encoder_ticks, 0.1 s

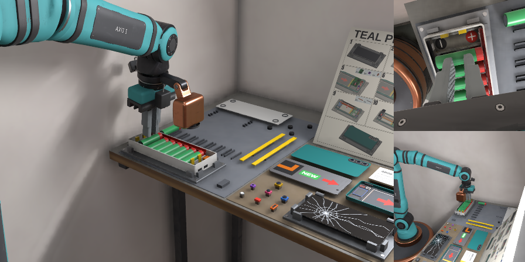R joints 17 1 110 8 66 105, 639 -146 859, 9 11 -99, 81 -58 1, 14. Camera -405 -367 1337, 90 10 -41, 10 -100 -2
2241,2056,3300,2142,2804,3247,14

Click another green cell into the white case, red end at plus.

2242,2059,3303,2142,2800,3246,14
